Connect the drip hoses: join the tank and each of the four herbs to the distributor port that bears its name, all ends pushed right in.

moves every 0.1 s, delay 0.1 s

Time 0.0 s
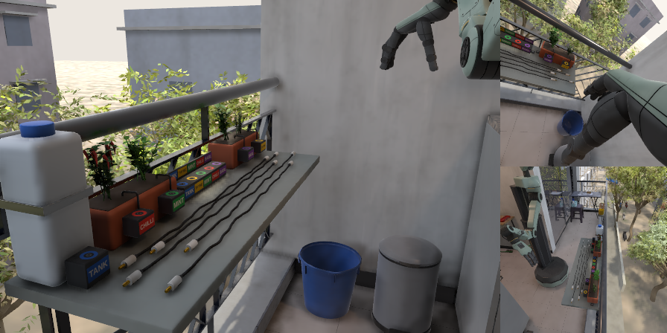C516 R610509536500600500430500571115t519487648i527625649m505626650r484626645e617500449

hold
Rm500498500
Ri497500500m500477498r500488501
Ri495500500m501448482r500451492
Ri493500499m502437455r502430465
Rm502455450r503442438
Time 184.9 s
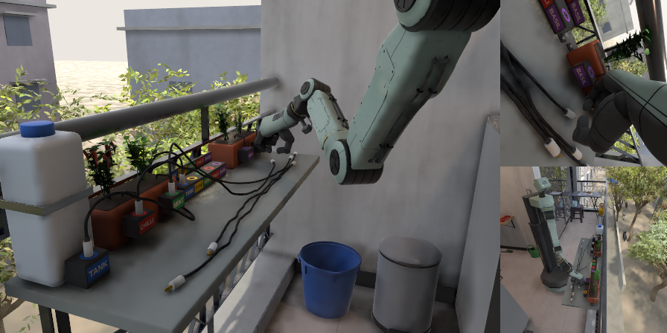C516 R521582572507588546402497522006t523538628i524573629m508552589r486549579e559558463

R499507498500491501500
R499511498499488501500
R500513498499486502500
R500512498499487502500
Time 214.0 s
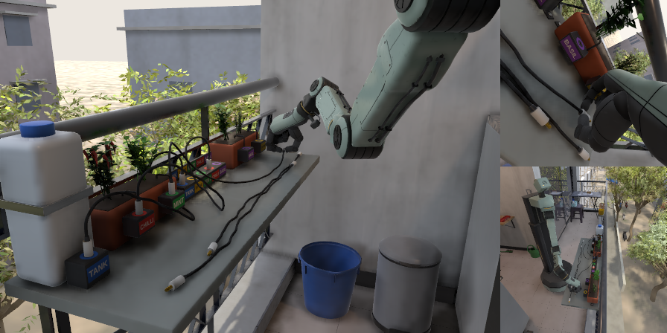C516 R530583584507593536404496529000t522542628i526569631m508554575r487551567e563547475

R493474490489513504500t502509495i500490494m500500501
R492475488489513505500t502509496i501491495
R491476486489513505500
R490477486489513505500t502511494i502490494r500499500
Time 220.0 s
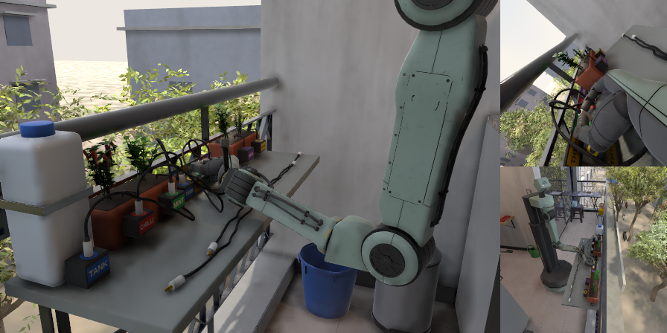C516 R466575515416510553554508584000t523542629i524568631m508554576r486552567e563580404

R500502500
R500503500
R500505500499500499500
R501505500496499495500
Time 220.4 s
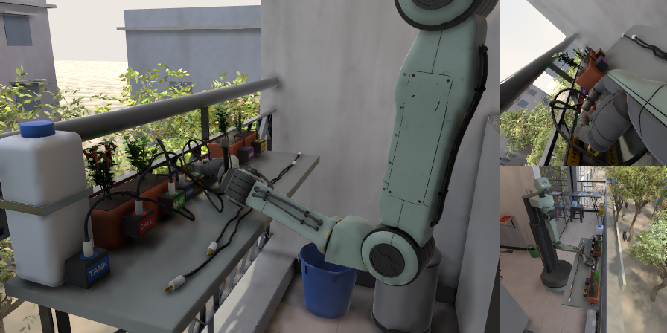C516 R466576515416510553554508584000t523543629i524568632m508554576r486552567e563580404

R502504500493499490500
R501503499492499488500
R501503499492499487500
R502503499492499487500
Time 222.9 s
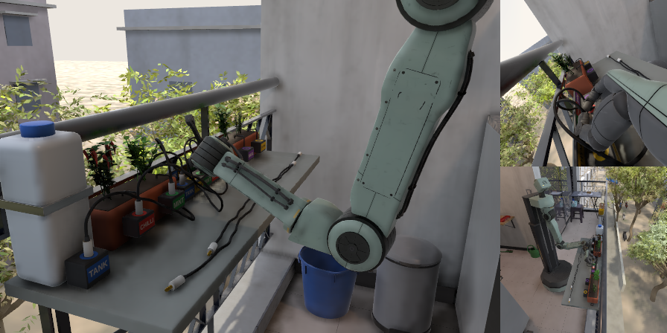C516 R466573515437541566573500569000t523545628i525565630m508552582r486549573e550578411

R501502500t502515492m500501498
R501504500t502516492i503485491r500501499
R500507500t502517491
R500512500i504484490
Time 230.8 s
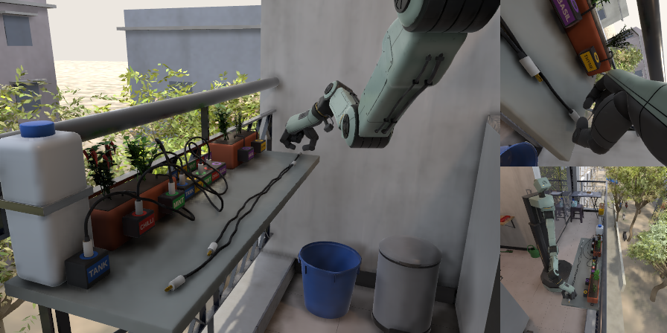C516 R545586596510588545405495532010t522536628i524577631m508553589r487548579e569542479

R500510499
R500506500
hold
hold
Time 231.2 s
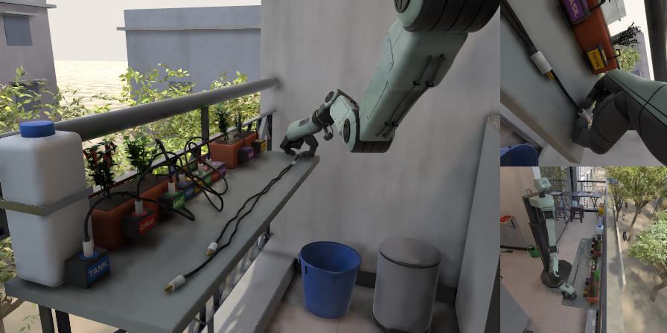C516 R545591596510588547406493532010t522536628i524577631m508553589r487548579e569544478

Rt500502500i500497500
Rt500504500i500495500
hold
Rt500503500i501495500
Ri501495500
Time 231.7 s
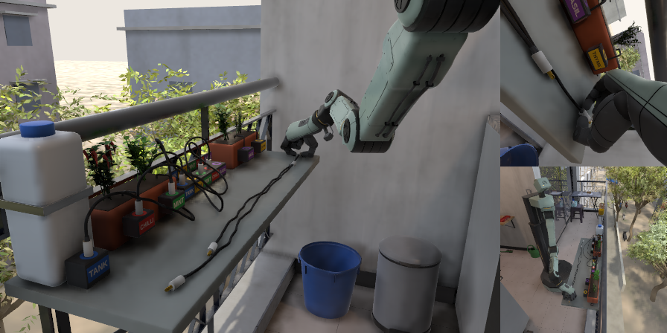C516 R545591596510588547406493532004t522539628i524573631m508553589r487548579e569544478

Ri501495500
Rt500499500i500499499
Rt501506497i501493496m500500498r500500498
Rt502513493i502488492m500500496r500500496
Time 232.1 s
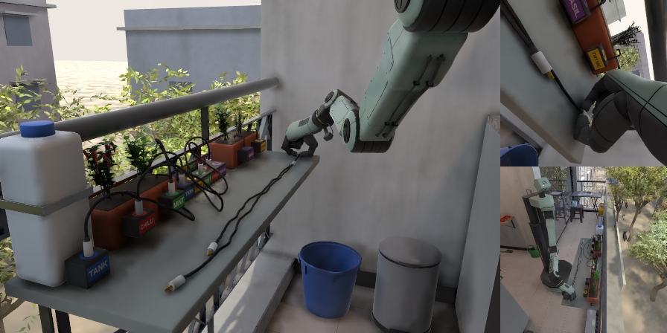C516 R545590596510588547406493532002t522540629i525569631m508553589r487548579e569544478

Rt502514493i503488493
Rt501509496i502492496m500500496r500500496
Rt501506497i501494497m500500496r500500497
Ri499494497m501500496r500500497
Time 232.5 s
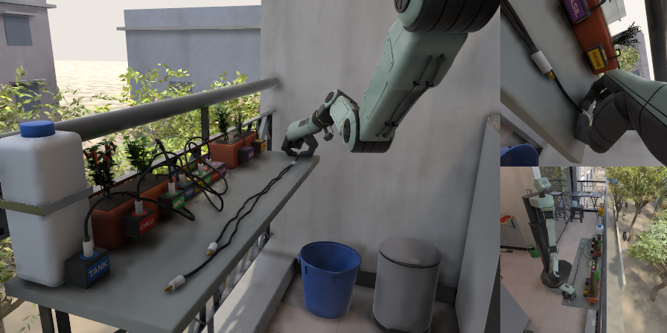C516 R545590596510588547406493532000t522541628i527568630m508553585r487549575e569544478

Rm501500496r500501497
Rt501508497i500492496m500500496r500501497
R500498500499501500500
R500493500498502501500i501492497m500500497r500501497
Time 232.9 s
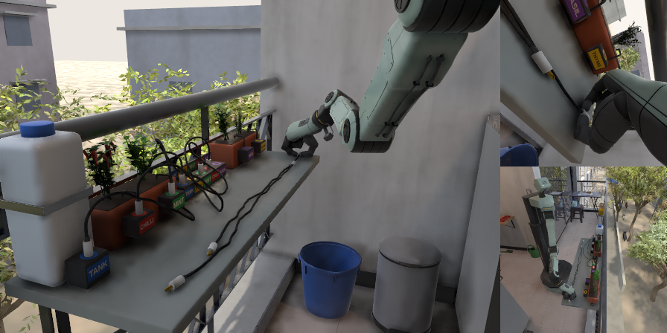C516 R545591596510588547406493532001t522541628i525568630m508553580r487549571e569544478

R499489500496504502500
R499488500493507503500m500501498r500501498
R499489501490510504500
R500489501489511504500
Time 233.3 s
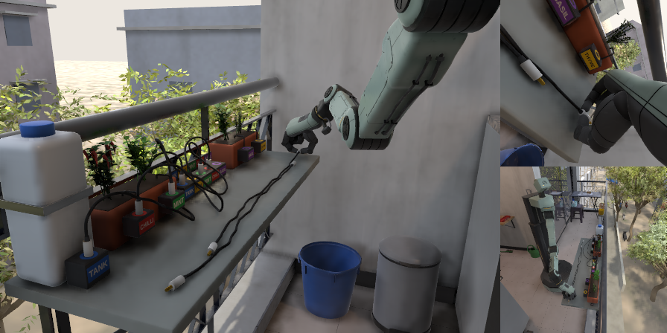C516 R544587596510591540408493539001t522540628i524568631m508553577r487550568e568542480

R499487500489512505500
R499486500489512506500
R498486500489511507500
R498485500490511507500
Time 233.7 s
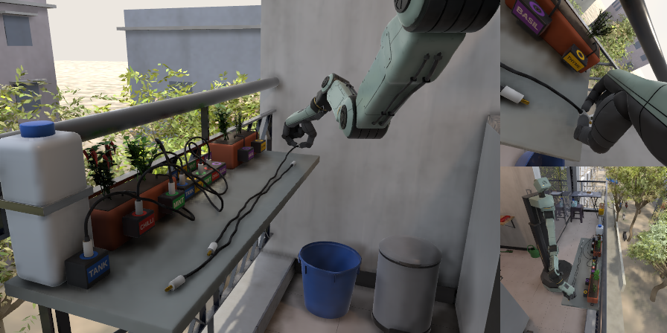C516 R544582595508597522417494556001t522540628i524568631m508554576r487551568e568536484

R498485500490512507500
R497485500490512508500
R496485499491512509500
R496485499491512509500
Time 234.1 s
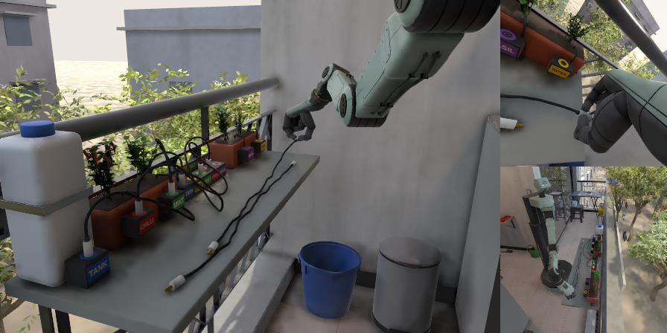C516 R542575594498600505431495572001t522541628i524568631m508554576r487551568e568529488

R495486499492512509500
R494486499492512510500
R493488499493512511500
R492490499493512511500
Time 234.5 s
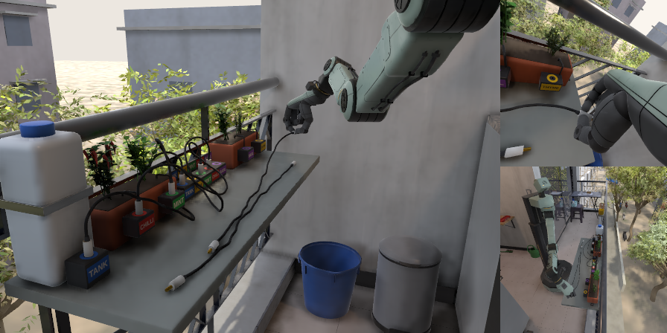C516 R540569594485599495444496583001t522541628i524568631m508554576r487551568e569528489

R491492498493511511500
R490493498494512511500
R489494497495512512500
R488496497496512512500
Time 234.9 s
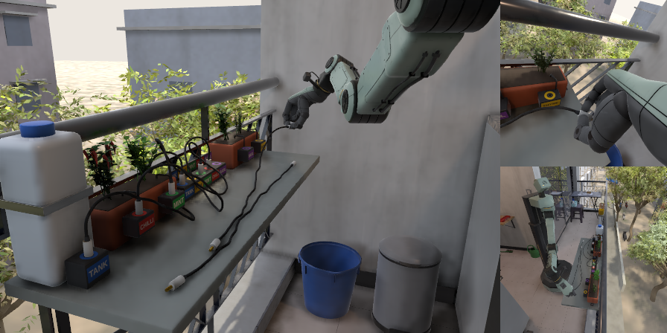C516 R535565593467594489461497592001t522541628i524568631m508554576r487551568e569530488

R487498497496512512500
R485499497496512512500
R485500497497512512500
R485501497498512513500
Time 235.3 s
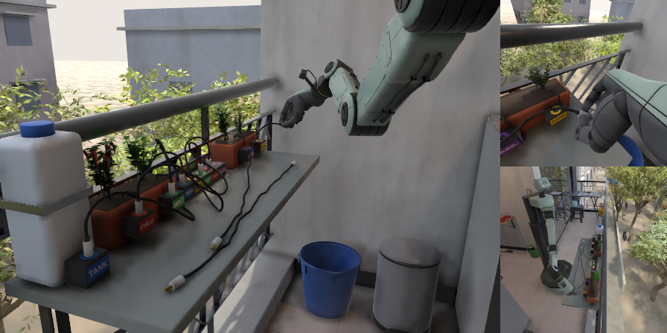C516 R528564592449585491479497598001t522541628i524568631m508554576r487551568e568536484

R485502497498512513500
R485503498499512513500
R485503499499513513500
R485504500500513513500i502492495r499501500
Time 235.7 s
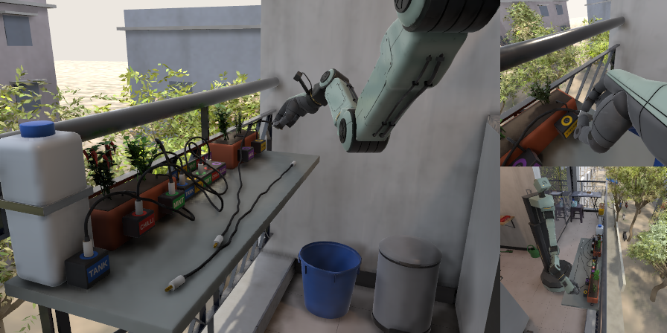C516 R521564591432574500498498600001t522541628i524568631m508554576r487551568e566545477

R485504500501513513500
R486505500502513513500t502509496i502491494r500501500
R487504500502512513500t501508497i501492495
R489504500503512513500
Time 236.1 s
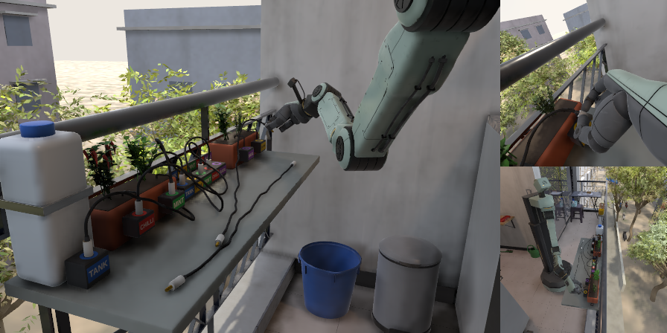C516 R513565592420557518521499598001t523541628i525568631m508554576r486552568e562555467

R489504501504513513500
R491504501504513513500t501509496i502491495
R492503500504513512500t501511495i502489494
R494503500504512510500t501509496i502491495m500500499
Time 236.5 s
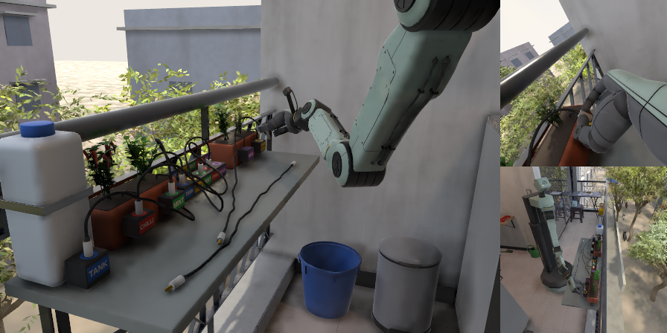C516 R509566593415542533537500593001t523541628i524568631m508554576r486552568e560560461

R495502500504509508500
Rt501507497i502492496
R499501500501501502500
Ri501492495
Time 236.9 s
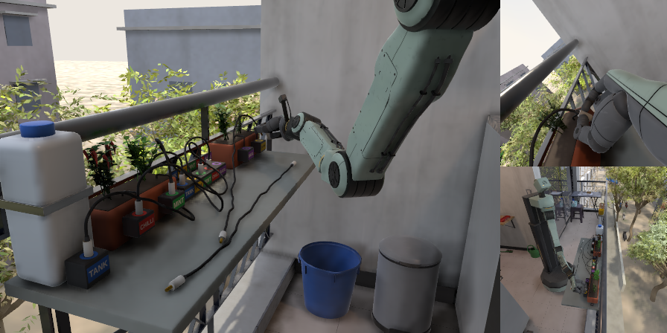C516 R507566593416530546548500588001t523541628i525568631m508554575r486552568e557563456

hold
hold
hold
R498502502501500505500
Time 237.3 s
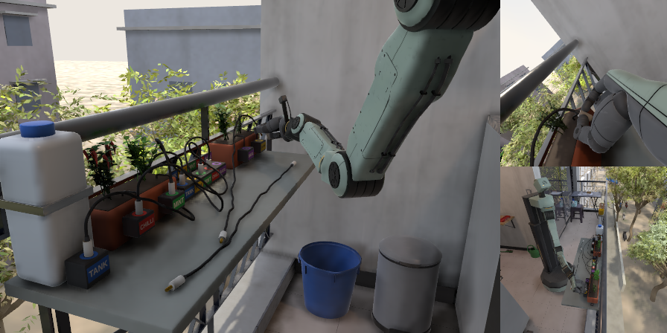C516 R507566594416529546548500588001t523541628i525568631m508554575r486552568e557563456

R495504504502500510500
R496506503503501511500
R498507501503501510500t501509496i502491495m500500501
R500505500502501507500t501508496i502492495
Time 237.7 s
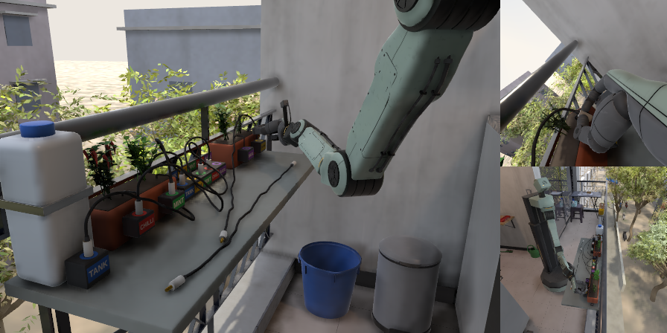C516 R506567595414518547548503587001t523541628i524568631m508554575r486552568e557563456

Rt501508497
hold
hold
R501503500498499501500
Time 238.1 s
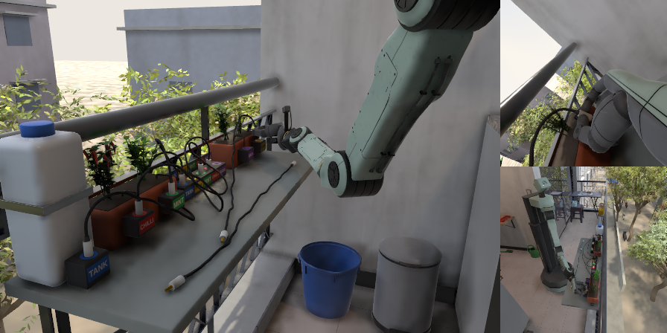C516 R506568595413512548549504587001t523541628i525568631m508554576r486552568e557563456

R502505499497499502500
R502504500
R500503500
R499503500
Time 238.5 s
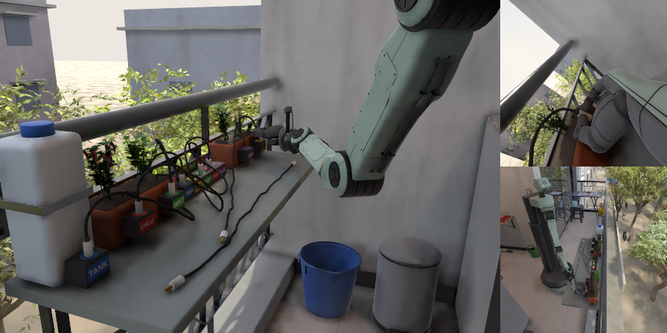C516 R506570595413511547548508587001t523541629i525568631m508554576r486552568e558563456

R500503499
R501502499
R502501499
R502502499
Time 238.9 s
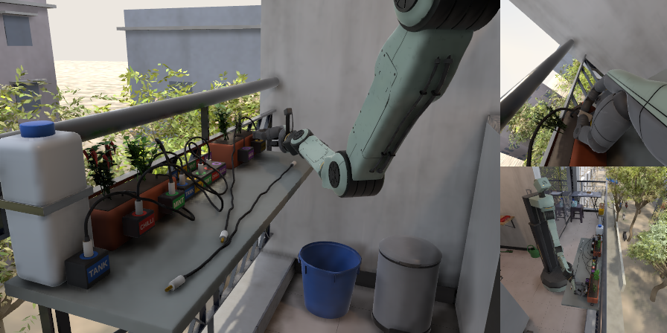C516 R506571595413511547548507587000t523541629i525568631m508554576r486552568e558563456

R503502499t501508496
R502502499t500510495i501490494
Rt501512494i502488493
Rt501514493i503487492
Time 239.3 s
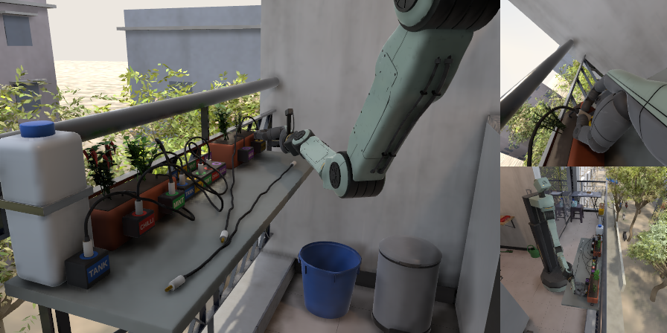C516 R507571594413511547548507587001t523541629i525568631m508554576r486552568e558563456

Rt501516492i503485490
Rt500514493i499487492
Rt501516492i499486490
Rt502517491i504483489
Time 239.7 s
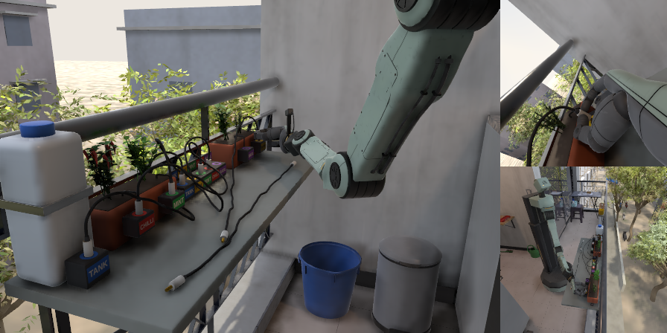C516 R507571594413511547548507587000t523541629i524568631m508554576r486552568e558563456

hold
hold
hold
R500504500
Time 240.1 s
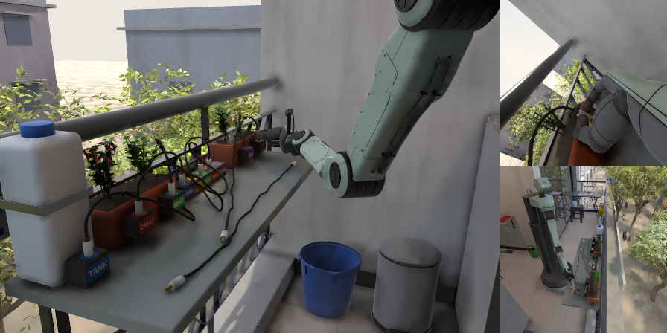C516 R507571594413511547548507587000t523541629i524568631m508554576r486552568e558563456

R500506500
R501506499497499496500
R501506498494499493500
R502505498493499491500
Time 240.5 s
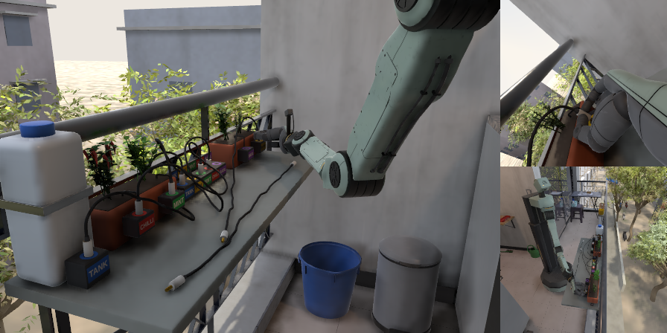C516 R507572594413515546548508588000t524542629i524567631m508554576r486552568e558563456

R503505498492499489500
R503505498492499488500
R503505498491499488500
R503504498493503491500
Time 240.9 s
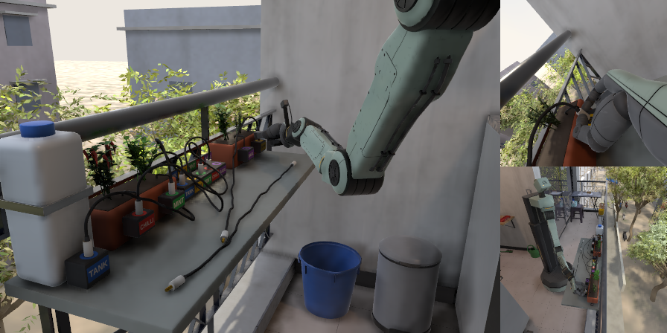C516 R508573594415531543548509587000t524542629i524568632m508554576r486552568e558562457

R502505497496510496500
R502505496498514499500
R501506496499516499500
R501506496499513499500
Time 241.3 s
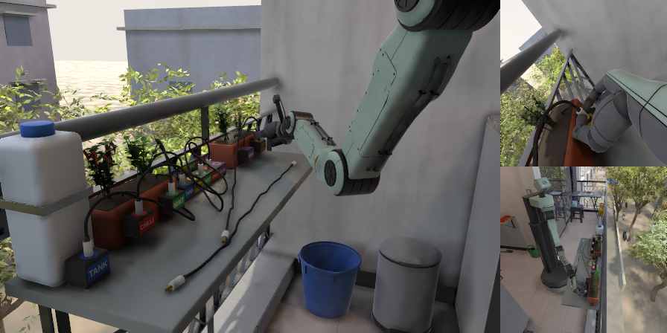C516 R508573594423540550558511580000t524542629i524568632m508554576r486552568e555562456

R501505497499507500500
R502505497499502500500t499517491i504482487
R502505497
hold
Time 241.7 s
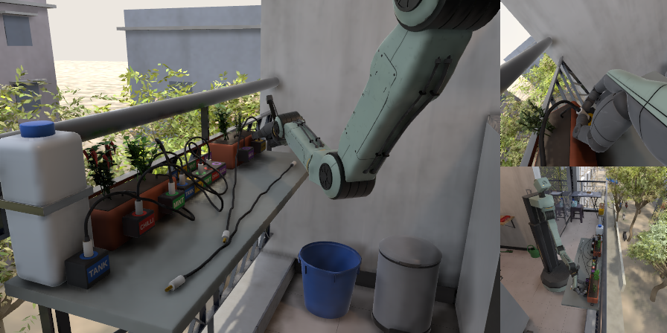C516 R508573594430540559568511573000t524542629i524568632m508554576r486552568e552563454

hold
hold
hold
hold
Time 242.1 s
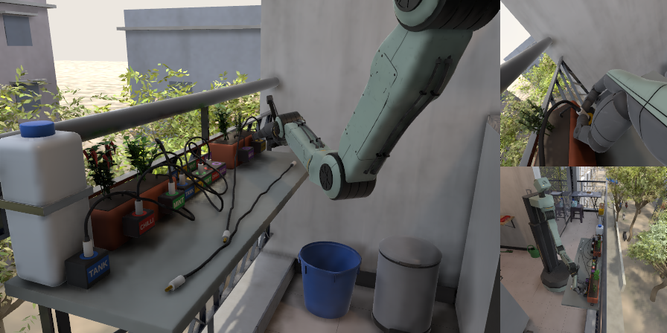C516 R508573594430540559568511573000t523542629i525568632m508554576r486552568e552563454

hold
hold
R501503499t501515492i503484488
R501502499t500507497i501492495
R501499500501500498500t500499500i501500500
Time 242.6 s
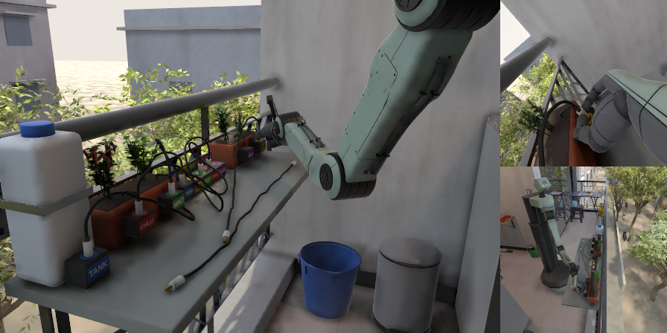C516 R508573593430540559568511573000t523542629i525568632m508554576r486552568e552563454

R500496500502500497500i501500500
R498490501503500497500t500499500i500501500
R496485502504500497500t500506498i500494497m500499513r500496512
R497487502504500496500t501514494i502486492m500498510r500497509
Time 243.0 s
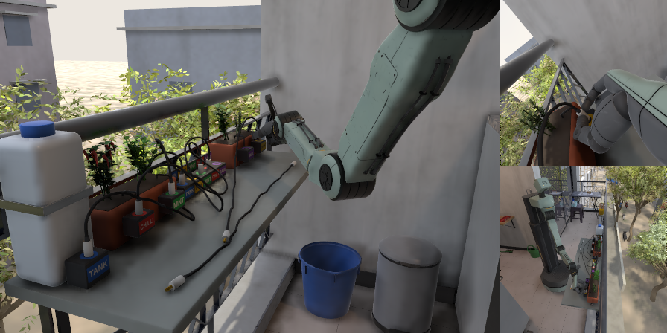C516 R508572594431541560568507573002t523540629i525569632m508554576r486552568e552563454

R498492502503500497500t502518491i503482489m500500503r500499502
R499496501t503520489i504481488m500500496
R500497500501500500500t503522487i503481486
R501498500t504525485i505478484m500500496r500501497
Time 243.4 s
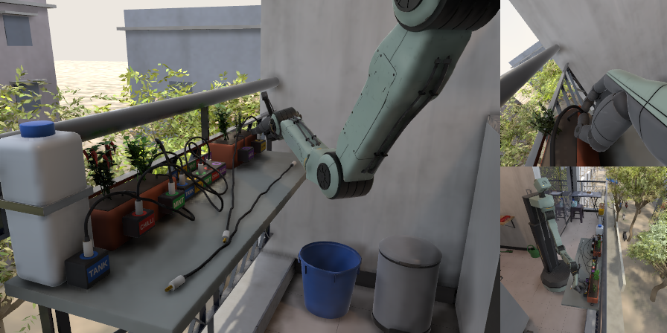C516 R507568594433541562568501573000t522544628i525564630m508553583r487549573e551563454

R501500500t504527483i505476482r500501497
R501503500t505530480i506474479m500500496r500501497
R501506500m500501497r500501497
R501511500
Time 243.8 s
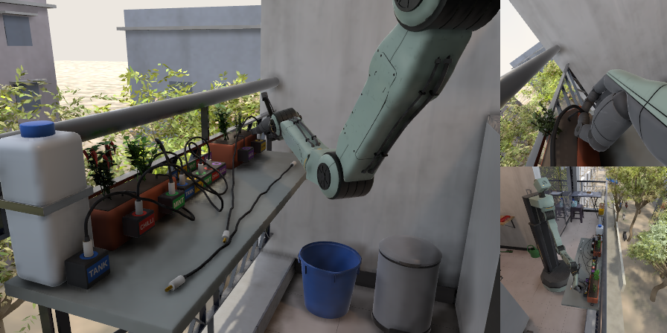C516 R507568595433540562568501573000t523545627i525564629m508553579r487550570e551563454

R501515500499499499500m500501498r500501499
R501518500499495499500
R501522501499490499500
R502524501498487499500
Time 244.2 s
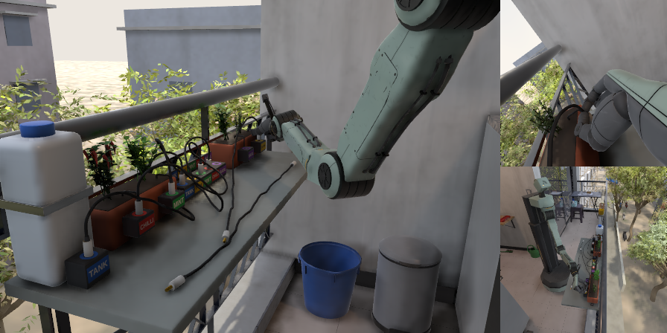C516 R507569594431540560565499576000t523545627i525564629m508554576r486551568e552563455

R502526501497486499500
R502525501498488500500
R502524499498493500500
R502524499
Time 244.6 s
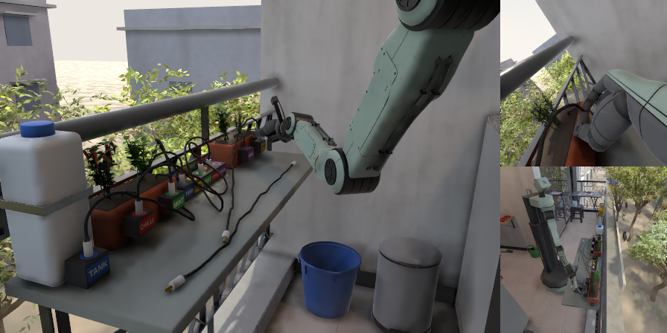C516 R506571594421539547551499586000t524545627i526563628m508554575r486552568e556561458

hold
hold
R501515499t503528483i505475482
R501506499t502525486i504478486r500500499
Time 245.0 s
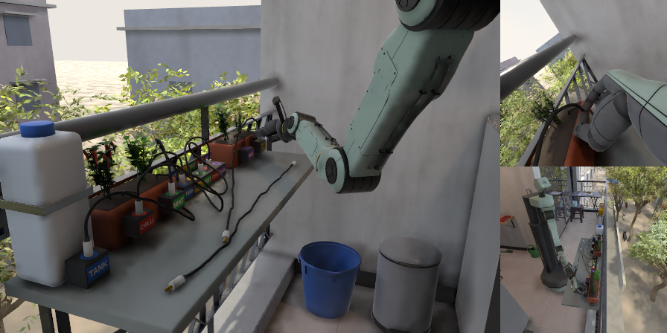C516 R506571594420540546549499587000t524545627i526563629m508554575r486552568e556561458

R500499500t502522488i504480487
R500495500t502521488i504481488
R500494500t502520489i504482488
Ri504482489
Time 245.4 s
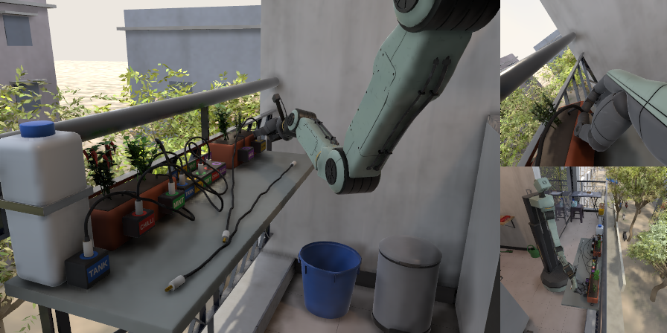C516 R507570594420541544549501587000t523545628i525564630m508554575r487552567e556562458

Rt501514492i502489492m500500502r500499503
Rt500502498i500502498m500499509r500498506
Rt500493500i498511500m500499513r500496509
Rt500492501i496512501r500497508
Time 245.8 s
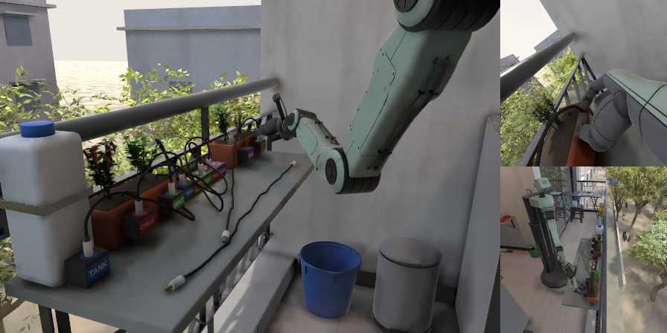C516 R507569594420540544549501587000t522544628i527566630m508553581r487550571e556562458

R501501499t500492501i497510501m500500506r500500507
Rt500497501i499503501r500501504
hold
Rt500501500i500499500
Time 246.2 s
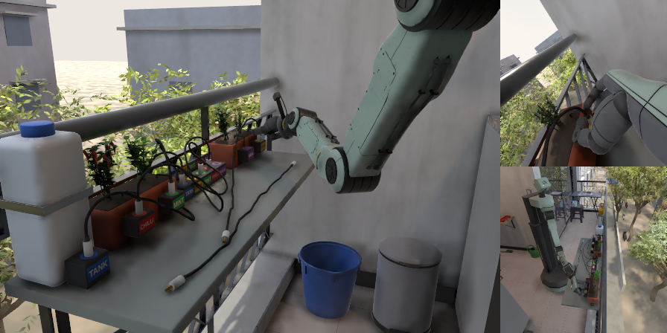C516 R507569594420540544549500587009t522536629i524577631m508552590r487548580e556561458

hold
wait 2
R510498492500499500500t500499500i500501500
R519496483500498499500t500497500i500502500
R522494476501494497500t500494500i499505500
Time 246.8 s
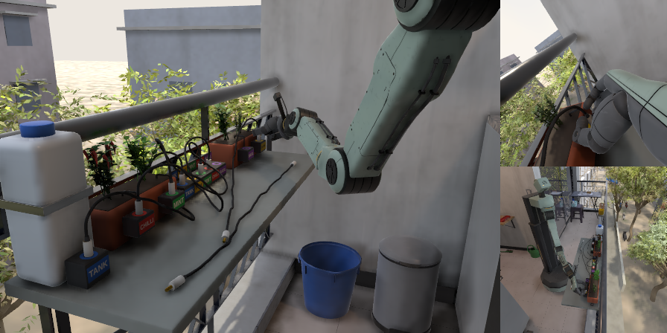C516 R508569593420541544548500588008t522537629i524576631m508552590r487548580e557562457

R518493471502489495500t500491501i499508500
R514491464502486494500
R509489457502484494500t500496500
R502488454503484494500
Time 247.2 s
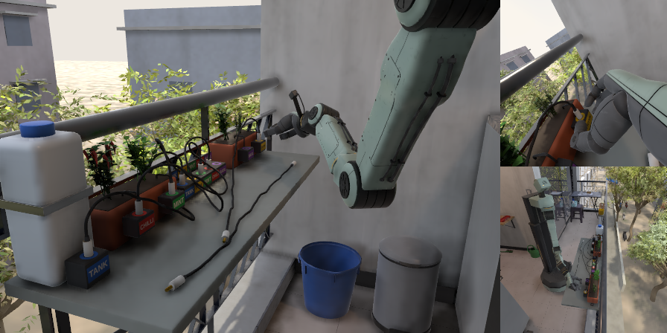C516 R516566580418545534536496593020t522528629i523584631m508552590r487548580e563568449

R497488454503483494500
R494489455502483495500
R493490455502483495500
R492492454503483495500
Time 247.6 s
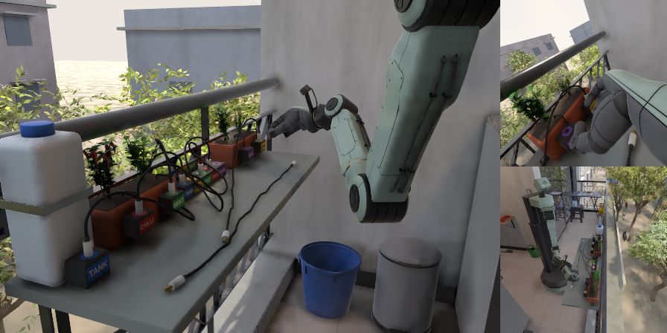C516 R516561559416552517513489599022t522527629i522585631m508552590r487548580e566572441

R491493454503483495500
R490494454502484495500
R489495455502484495500
R489497454502483495500
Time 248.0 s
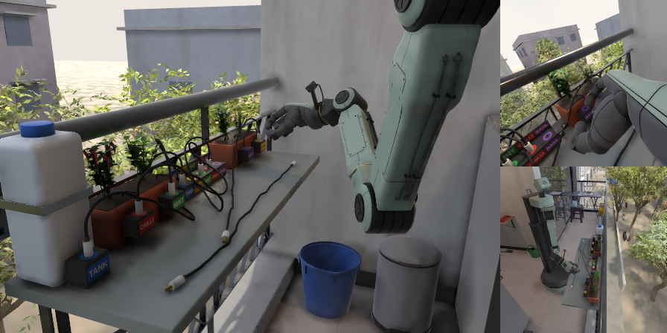C516 R513558538419558500489485598022t522527629i522585631m508552590r487548580e567574434

R489497454502483496500
R488497454502484496500
R488498455502484495500
R488498454501484495500
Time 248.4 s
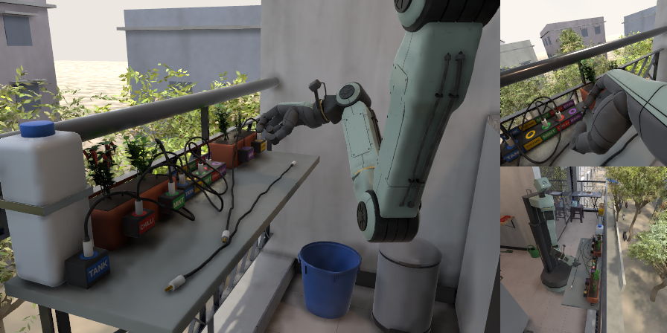C516 R508557518425564485466482592022t522527629i522585631m508552590r487548580e567576429

R488499454501484495500
R487499454502483496500
R487499455502483496500
R487500454502484495500
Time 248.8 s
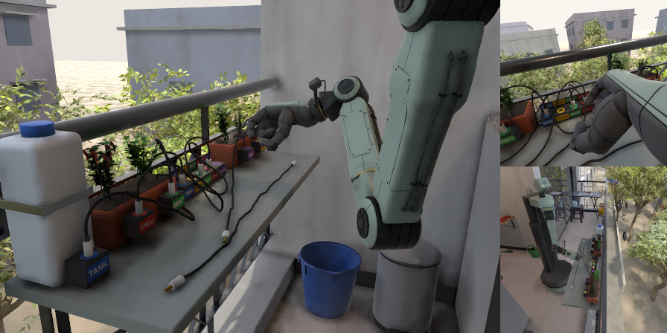C516 R503556497435570471445483581022t522527629i522585631m508552590r487548580e566577424

R488501455502484495500i500499500
R487502454501484495500t500501500
R487504454501484495500t500502500i500498500
R487506455502484495500t500501500
